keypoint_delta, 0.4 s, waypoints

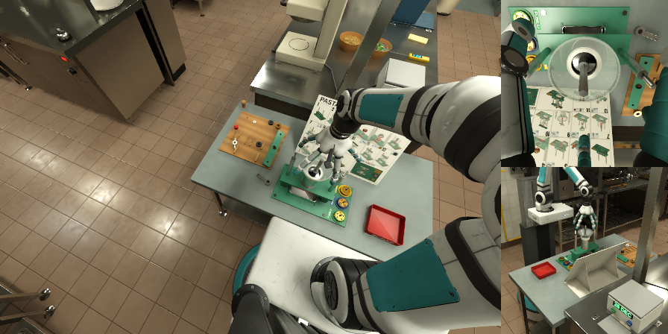R 253 599 356, 0 100 0, -22 0 98, 158, tips 0 -89 147, 112 -36 129, 53 72 147, -52 72 146, -112 -36 130. Base. Camera 890, 0 88 47, 100 0 0

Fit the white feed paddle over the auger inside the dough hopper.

R483478504503500528497500472t500516500i501500499m490487500r510486500l499500499 B500500500
